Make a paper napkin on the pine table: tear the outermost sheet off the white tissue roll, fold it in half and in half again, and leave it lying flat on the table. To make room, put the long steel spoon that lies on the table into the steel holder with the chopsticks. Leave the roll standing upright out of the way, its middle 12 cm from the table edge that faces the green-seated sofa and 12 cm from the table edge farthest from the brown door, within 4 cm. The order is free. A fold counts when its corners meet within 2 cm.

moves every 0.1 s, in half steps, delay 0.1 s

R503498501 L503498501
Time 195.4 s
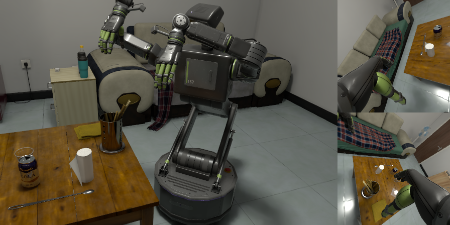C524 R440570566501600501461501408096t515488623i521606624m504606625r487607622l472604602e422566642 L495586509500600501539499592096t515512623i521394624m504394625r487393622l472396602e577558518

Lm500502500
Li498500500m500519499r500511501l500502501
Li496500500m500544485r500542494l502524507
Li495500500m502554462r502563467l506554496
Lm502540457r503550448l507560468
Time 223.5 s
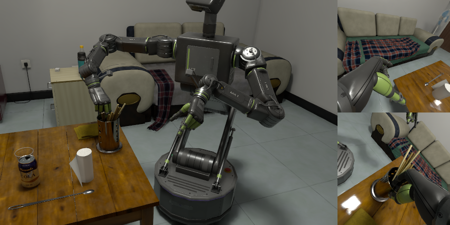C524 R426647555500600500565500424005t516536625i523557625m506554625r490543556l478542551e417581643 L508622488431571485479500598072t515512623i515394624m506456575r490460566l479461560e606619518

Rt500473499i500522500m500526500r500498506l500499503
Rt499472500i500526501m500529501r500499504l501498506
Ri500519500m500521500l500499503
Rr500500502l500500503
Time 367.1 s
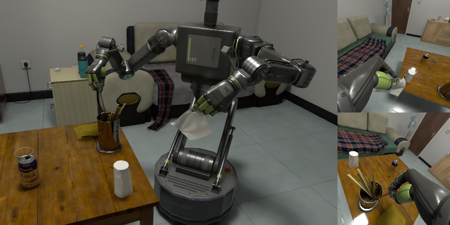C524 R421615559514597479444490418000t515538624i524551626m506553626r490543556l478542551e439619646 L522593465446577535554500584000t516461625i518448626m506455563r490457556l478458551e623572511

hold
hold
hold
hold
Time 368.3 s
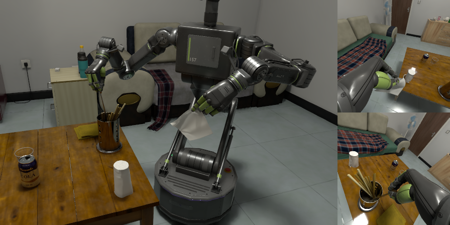C524 R421615559514597479444490418000t515538624i524551626m506553626r490543556l478542551e439619646 L522593465446577535554500584000t516461625i518448626m506455563r490457556l478458551e623572511

hold
hold
hold
hold
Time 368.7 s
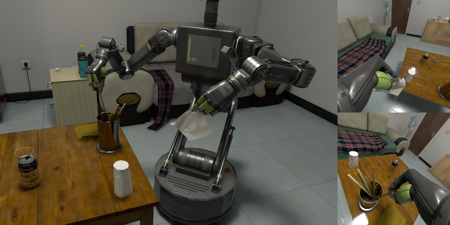C524 R421615559514597479444490418000t515538624i524551626m506553626r490543556l478542551e439619646 L522593465446577535554500584000t516461625i518448626m506455563r490457556l478458551e623572511

hold
hold
hold
hold
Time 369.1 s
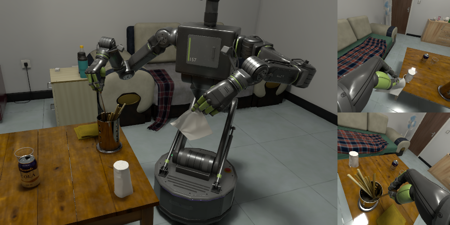C524 R421615559514597479444490418000t515538624i524551626m506553626r490543556l478542551e439619646 L522593465446577535554500584000t516461625i518448626m506455563r490457556l478458551e623572511

hold
hold
hold
hold
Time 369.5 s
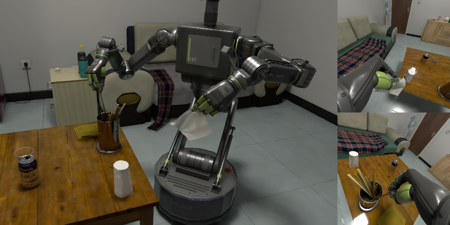C524 R421615559514597479444490418000t515538624i524551626m506553626r490543556l478542551e439619646 L522593465446577535554500584000t516461625i518448626m506455563r490457556l478458551e623572511

hold
hold
hold
hold
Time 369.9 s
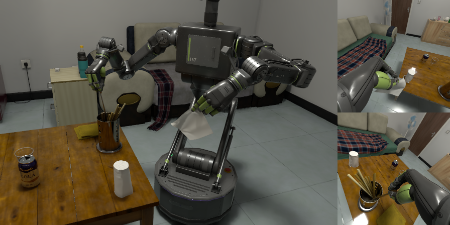C524 R421615559514597479444490418000t515538624i524551626m506553626r490543556l478542551e439619646 L522593465446577535554500584000t516461625i518448626m506455563r490457556l478458551e623572511

hold
hold
hold
hold
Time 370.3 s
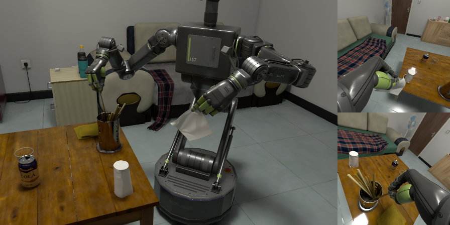C524 R421615559514597479444490418000t515538624i524551626m506553626r490543556l478542551e439619646 L522593465446577535554500584000t516461625i518448626m506455563r490457556l478458551e623572511

hold
hold
hold
hold
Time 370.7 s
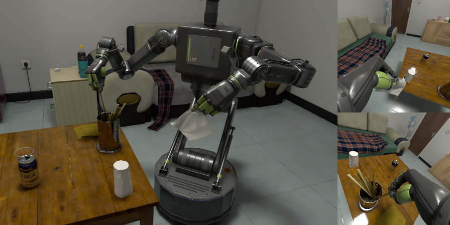C524 R421615559514597479444490418000t515538624i524551626m506553626r490543556l478542551e439619646 L522593465446577535554500584000t516461625i518448626m506455563r490457556l478458551e623572511

hold
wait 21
Rt501505499i499498499m500498499
Rt500501500i500499500m500499500
Rt500498500i500502500m500502500
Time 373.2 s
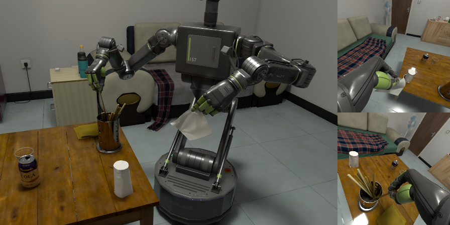C524 R421615559514597479444490418000t515538624i524551626m506554626r490543556l478542551e439619646 L522593465446577535554500584000t516461625i518448626m506455563r490457556l478458551e623572511

Rt500496500i500505500m500504500
Rt500492500i500510500m500509500r500499501l500499501
Rt500484500i500516500m500517500r500500503
Rt500488500i500514499r500499504l500499504
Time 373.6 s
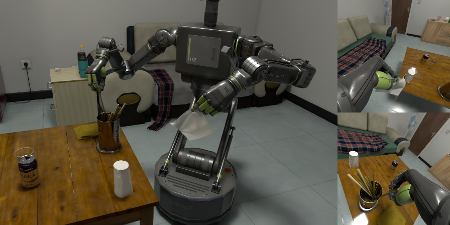C524 R421615559514597479444491418013t515532624i524559626m506561626r490542557l478541551e439619646 L522593465446577535554500584000t516461625i518448626m506455563r490457556l478458551e623572511

Ri500510499m500508499r500498507
Ri500505500l501499506
Rr500499505l501499504
Rr500500502l501499504
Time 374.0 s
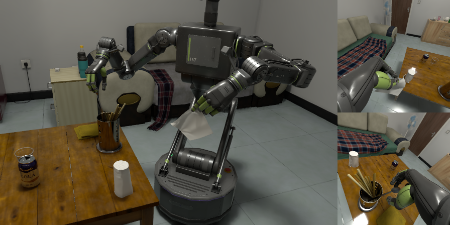C524 R421615559514597479444491418035t515522624i524572625m506572625r490540564l478539557e439619646 L522593465446577535554500584000t516461625i518448626m506455563r490457556l478458551e623572511

Rr500500502
Rr500500501
hold
hold
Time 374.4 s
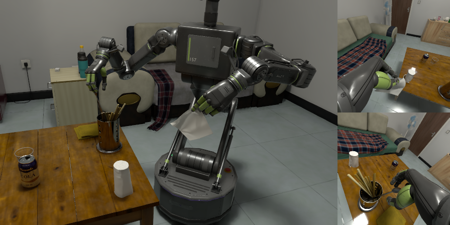C524 R421615559514597479444490418035t515522624i524572625m506572625r490540566l479539559e439619646 L522593465446577535554500584000t516461625i518448626m506455563r490457556l478458551e623572511

hold
R501496502 L501498502
R499490503 L497504507501498502500
R499482506 L491512512500494504500
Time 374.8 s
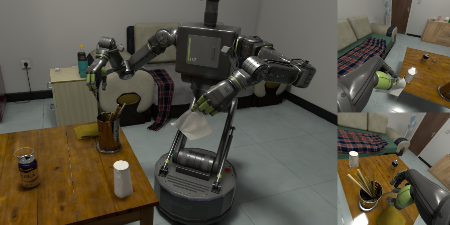C524 R421615559514597479444491418035t515522624i524572625m506572625r490540566l479539559e439619646 L522593465446576535554500584000t516461625i518448626m506455563r490457556l478458551e623572511

R498470508 L486522518500492504500
R498458508 L479528527501490506500
R502452503500498500500 L473534533503486508500
R512452493 L470540535502484511500
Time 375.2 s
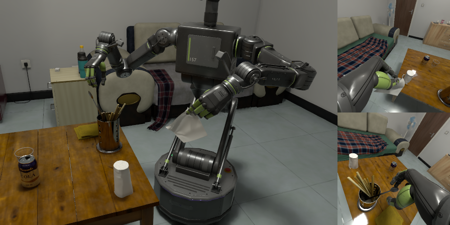C524 R420608560514597479444490418035t515522624i524572625m506572625r490540566l479539559e436616646 L518599469441574532548501588000t516461625i518448626m506455563r490457556l478458551e624575512

R528460473502494499500 L470542535502484511500
R545468455499490498500 L470542535504486510500
R559476440499490498500 L470540535504486510500
R569482429499488498500e481480427 L470540535502484511500
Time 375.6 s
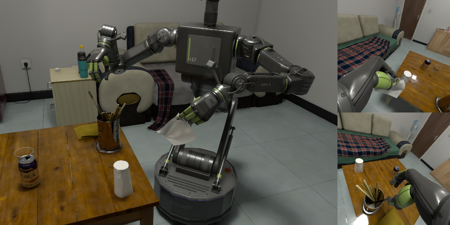C524 R427600553516597480448491415035t515522624i524572625m506572625r490540566l479539559e429609640 L510608477432569526538502593000t516461625i518448626m506455563r490457556l478458551e625580513

R571484425499488498500e491490414 L470540535502484511500
R571488425499488498500e503498409 L470542535504484510500
R569496429499488498500 L470538535502484511500
R566508436500490496500 L470540535502484511500
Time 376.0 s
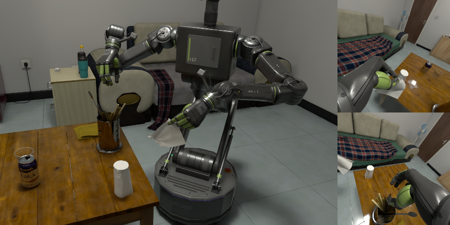C524 R442598536519596482456492410035t515522624i524572625m506572625r490540566l479539559e427605622 L503618484425563518526503597000t516461625i518448626m506455563r490457556l478458551e621591515

R562520440501492494500 L470540535502484511500
R557528444502494496500 L471538532501484509500e470562523
R555534445501494497500 L474534530503486508500
R553536446500494496500 L478528525501488506500
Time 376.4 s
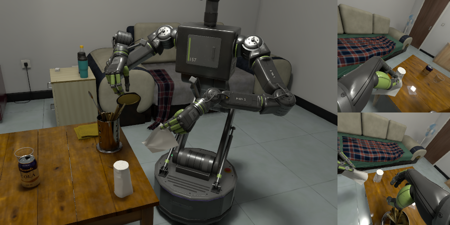C524 R455603523523596485461495408035t515522624i524572625m506572625r490540566l479539559e432608607 L496626491419557510514503599000t516461625i518448626m506455563r490457556l478458551e615605519

R553536446501494494500 L486520518500492504500
R553538446501494494500 L492512510499496503500
R555538445501494494500 L498504504
R553536448502494496500
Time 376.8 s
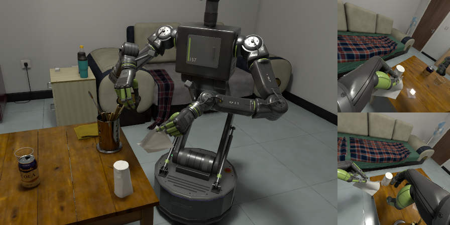C524 R467612510528595488466498406035t515522624i524572625m506572625r490540566l479539559e439612597 L493630494417555506509503600000t516461625i518448626m506455563r490457556l478458551e611613524

R547530454502496496500
R538524462501496497500
R525516475
R515508486499498498500
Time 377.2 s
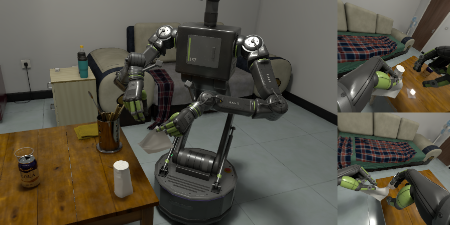C524 R476619500530595491469500405035t515522624i524572625m506572625r490540566l479539559e446614589 L493630494417555506509503600000t516461625i518448626m506455563r490457556l478458551e611613524

R507502496
R503500501500500500500
hold
hold
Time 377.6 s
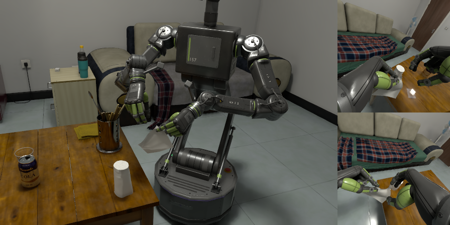C524 R478620499531595491470501405035t515522624i524572625m506572625r490540566l479539559e448615588 L493630494417555506509503600000t516461625i518448626m506455563r490457556l478458551e611613524

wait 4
L503498501
Rt500499501i500502501m500499500
Rt500492502i498510502m500492496 L501498502
Rt500480501i496520501m499478479
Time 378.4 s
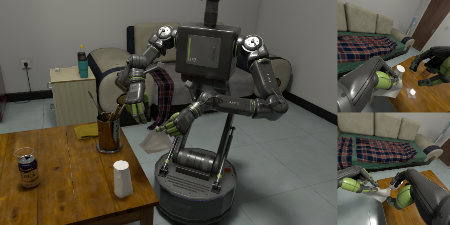C524 R478620499531595491470501405036t515521624i524573626m506572625r490540566l479539559e448615588 L493630494417555506509503600000t516461625i518448626m506455563r490457556l478458551e611613524

Rt500473499i494525499m500473459
Rt500475497i494521497m501482461
Ri495513496
Rm500500489
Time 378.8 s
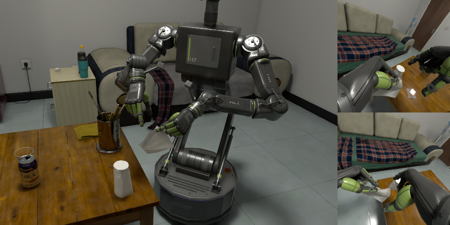C524 R478620499531595491470501405062t515494625i518600626m506543586r490540566l479539559e448615588 L493630494417555506509503600000t516461625i518448626m506455563r490457556l478458551e611613524

Rm500501494
hold
Ri500504499
hold
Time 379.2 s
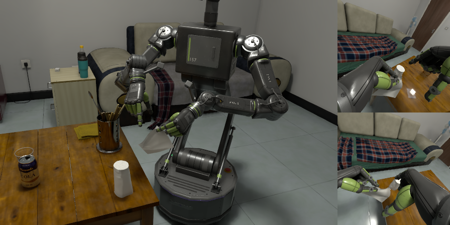C524 R478620499531595491470501405070t515488623i515602625m506544574r490540566l479539559e448615588 L493630494417555506509503600000t516461625i518448626m506455563r490457556l478458551e611613524

hold
hold
hold
R500500500500498500500t500506501i500497501
R501502497500494500500t500517502i500489502
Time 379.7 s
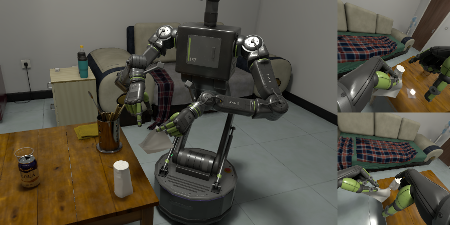C524 R478620499531595491470501405072t515488623i515606624m506544574r490540566l479539559e448615588 L493630494417555506509503600000t516461625i518448626m506455563r490457556l478458551e611613524

R500504493501486497500t500516501i500487501
R503508489501480497500t500512500i500487500
R503510486501478497500t500510500i500489500
R503512486501476497500t500514500i500487500
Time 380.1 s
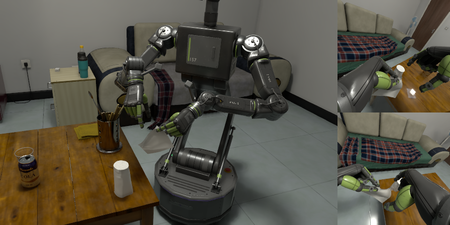C524 R478621498533594494479501402047t515505625i515591625m506544574r490540566l479539559e447614587 L493630494417555506509503600000t516461625i518448626m506455563r490457556l478458551e611613524

R502512485501476497500t500513500i500487500
R502512487502476496500t500510500i500488500
R503508489501480497500t500498500i500499500
R503504493499486498500t501503499i501495499m500500499r500500499l500500499
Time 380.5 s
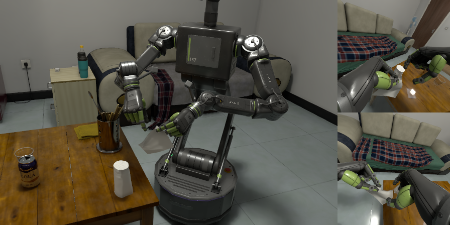C524 R478625494535593502497503400025t515520625i515575625m506544574r490540566l479539559e448612584 L493630494417555506509503600000t516461625i518448626m506455563r490457556l478458551e611613524

R503502498t500503500i500495500m500500501r499500500l500501500
R500500500500498500500i500496500m500500501r499500500
R500502500t499500500i500501500r500500501l500500501
R503504501t500507499i500495499m500500499r501500499l501500500
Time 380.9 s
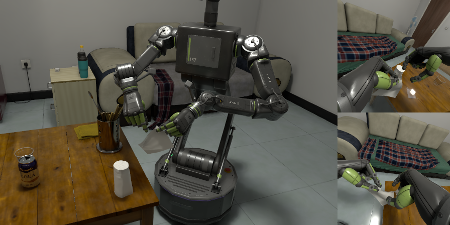C524 R478626493536593504504503400020t515522625i515571625m506543574r489540566l478539559e448612583 L493630494417555506509503600000t516461625i518448626m506455563r490457556l478458551e611613524

R504508502t500501500i499501500m500500499r501500500
R507510503t501505499i500496499r500500499
R507514503t500499500i500502500m500500501r499500500
R507516503t500504500i500496500m500500499r500500499
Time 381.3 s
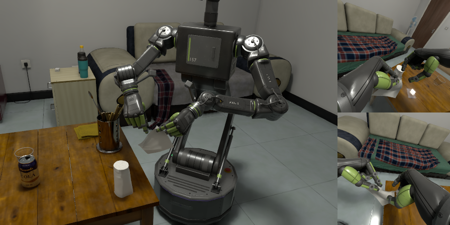C524 R479628493536593504504503400016t515525624i515570625m506543574r490540566l479539559e449613584 L493630494417555506509503600000t516461625i518448626m506455563r490457556l478458551e611613524

R508516502t501508498i501492499m500500497r500500497l500500498
R508516502t501512497i501488497
R508516502t500495501i500503501m500500502r500500501l500500501
R508516502i499508502m500500502
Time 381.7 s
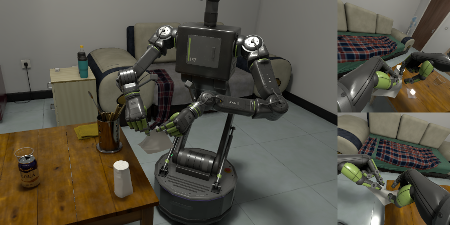C524 R481632493536593504504503400004t516533622i516561623m506543571r490540563l479539558e450614585 L493630494417555506509503600000t516461625i518448626m506455563r490457556l478458551e611613524

R507514503m500500502
R507512503m500500501r500500501
R506508501
R504504502
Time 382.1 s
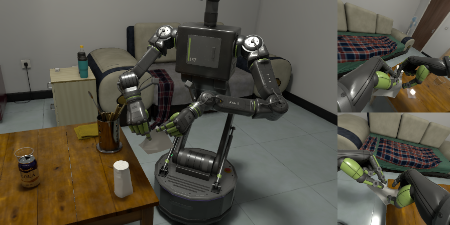C524 R482635494536593504504503400017t515525625i515569625m506543574r490540566l479539560e451616586 L493630494417555506509503600000t516461625i518448626m506455563r490457556l478458551e611613524

hold
hold
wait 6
Rt500507500i500495500
hold
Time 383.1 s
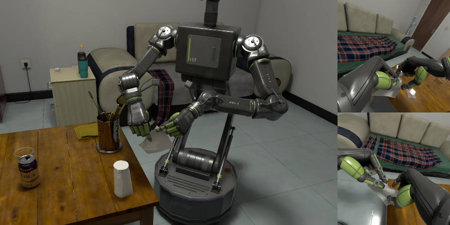C524 R482636494536593504504503400017t515524625i515569625m506543574r490540566l479539560e451617586 L493630494417555506509503600000t516461625i518448626m506455563r490457556l478458551e611613524

Rt500506500i500495500
Rt500505500i500495500
Rt500505500i500495500
Rt500505500i500495500
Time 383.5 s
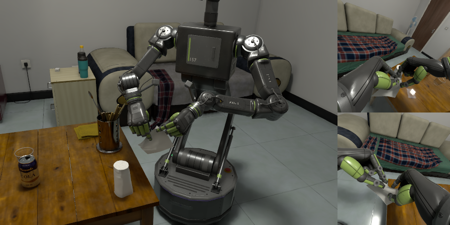C524 R482636494536593504504503400005t515533625i516562626m506543574r490540566l479539560e451617586 L493630494417555506509503600000t516461625i518448626m506455563r490457556l478458551e611613524

Rt500505500i501495500
Rt500505500i501495500
Rt500505500i501494500
Rt499505500i500494500
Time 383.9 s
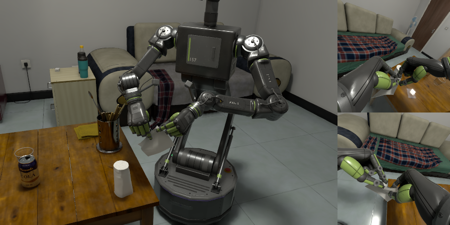C524 R482636494536593504504503400000t515539625i516556626m506543574r490540566l479539560e451617586 L493630494417555506509503600000t516461625i518448626m506455563r490457556l478458551e611613524

Rt499506499i500494499
Rt500506499i501493498
Rt500507499
Rt500506498i501493498m500500499r500500499l500500499
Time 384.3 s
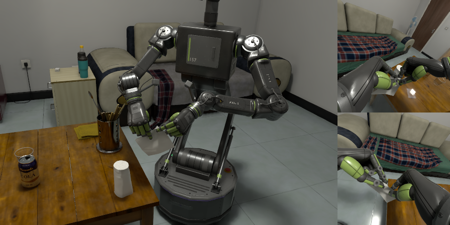C524 R482636494536593504504503400000t515541625i516554626m506543574r490540566l479539560e451617586 L493630494417555506509503600000t516461625i518448626m506455563r490457556l478458551e611613524

Rt501508497i502491497m500500497r500500497l500500497
hold
Rm500500497r500500497l501500497
Rm500500497r500500497
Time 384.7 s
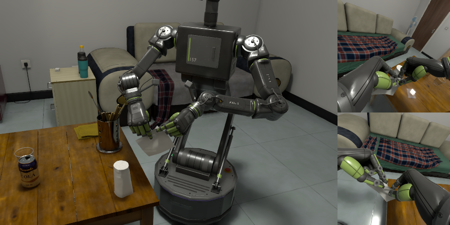C524 R482636494536593504504503400000t515540625i517553626m506543571r490540563l479539557e451617586 L493630494417555506509503600000t516461625i518448626m506455563r490457556l478458551e611613524

Rm500500497l500501498
Rm500500497r500501498l500501498
hold
Rm500501498r500501499
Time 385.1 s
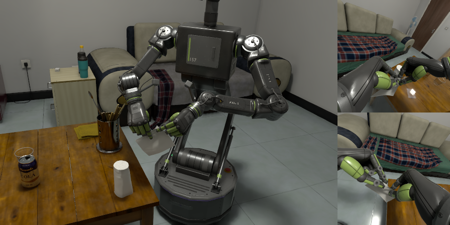C524 R482636494536593504504503400000t515540625i517553626m507543568r490541560l479540554e451617586 L493630494417555506509503600000t516461625i518448626m506455563r490457556l478458551e611613524

Rr500501499
hold
hold
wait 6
R501498502500500504500 L501500502500500504500
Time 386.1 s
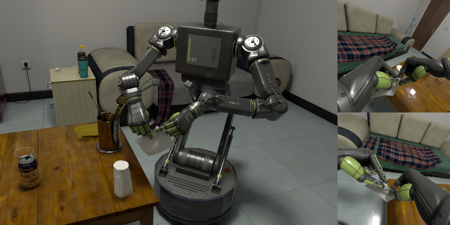C524 R482636494536593504504503400000t515540625i517553626m507544566r490542559l479541554e451617586 L493630494417555506509503600000t516461625i518448626m506455563r490457556l478458551e611613524

R503496501501500509500 L503502501501500509500
R504494500501500516500 L506504501501500516500
R506494501500500523500 L507506500500500523500
R506492501501500528500 L508510502501500528500
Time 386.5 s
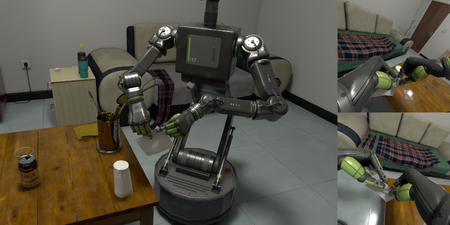C524 R483636494530595505504504400000t515540625i517553626m507544566r490542559l479541554e451616585 L493631494413549506509503600000t516461625i518448626m506455563r490457556l478458551e612616526

R506492501499500529500 L508510502500500531500
R506494501501500528500 L507508500501500528500e504542549
R504494502501500525500 L506508501501500525500e498538546
R503496501500500519500 L504506502500500519500e494532539
